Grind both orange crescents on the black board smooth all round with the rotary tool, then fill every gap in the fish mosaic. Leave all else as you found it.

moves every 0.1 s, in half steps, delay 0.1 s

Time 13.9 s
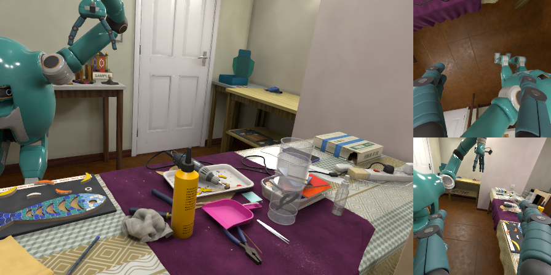C519 R305533444579507560561480423126t500425646i512574647m488574647e228582450 L398518527500600500405500470126t500575645i512426647m488426647e401496592

L502500499 B506511507
B508516509
B510520511
B511523514
B512526516
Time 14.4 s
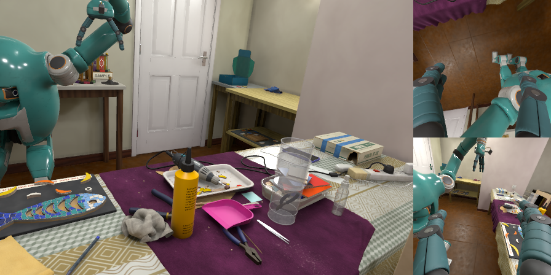C519 R316533444578507563563480425126t500425646i512574647m488574647e238582447 L406518529501600500406500467126t500575645i512426647m488426647e407496594

B514530518
B516533519
B517535521
B517536522
B518537522
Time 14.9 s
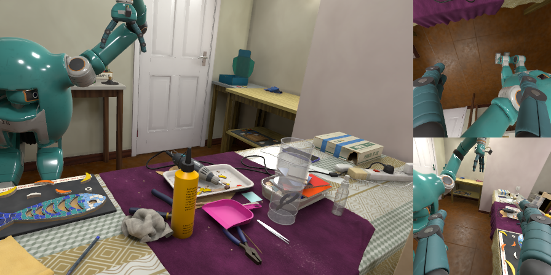C519 R342533444573507568568480429126t500425646i512574647m488574647e264582442 L427518535501600500408500461126t500575645i512426647m488426647e423496600

B518538523
B518539523
B518539523
B518537522
B518536522
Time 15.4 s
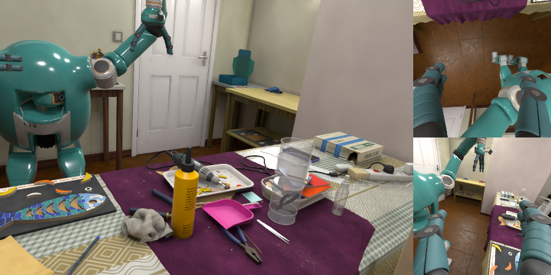C519 R375533447567507574573480435126t500425646i512574647m488574647e297582438 L451518545501600500412500453126t500575645i512426647m488426647e442496609

B517535521
B515532519
B514530517
B513527516
B512524514
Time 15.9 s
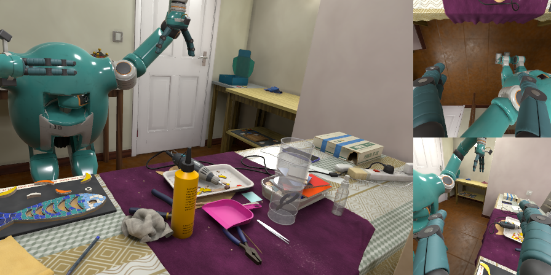C519 R403533451561507579578480441126t500425646i512574647m488574647e327582437 L472518555501600500415500447126t500575645i512426647m488426647e458496618

B510519512
B507515509
B505511507
B503507504
hold
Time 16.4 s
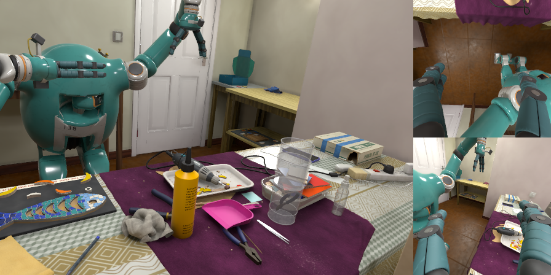C519 R418533454558507581580480444126t500425646i512574647m488574647e343582437 L483518561500600500418500443126t500575645i512426647m488426647e466496624

hold
hold
hold
hold
hold
